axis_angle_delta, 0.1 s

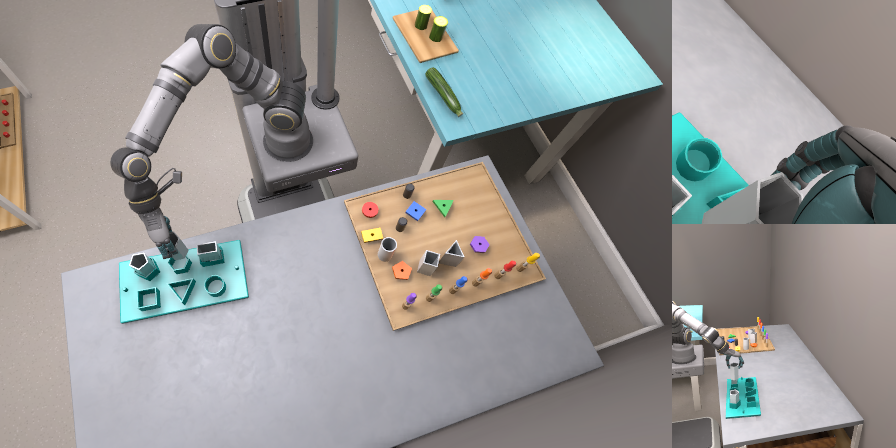R 338 -366 1000, 0 1 -100, 100 -8 0, 35, tips 13 13 104, 20 61 106, 6 61 105. Base. Camera 821 -162 1988, -38 17 -91, 33 94 4

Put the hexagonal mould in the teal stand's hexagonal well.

position: -0.4 -1.9 -4.5; rotation: -0.41 0.07 -0.91 1.6; gripper: 2.0; thumb: 0.2 2.1 -0.5; index: -0.1 -1.2 -0.2; middle: -0.1 -1.1 -0.3
base: 0.0 0.0 0.0
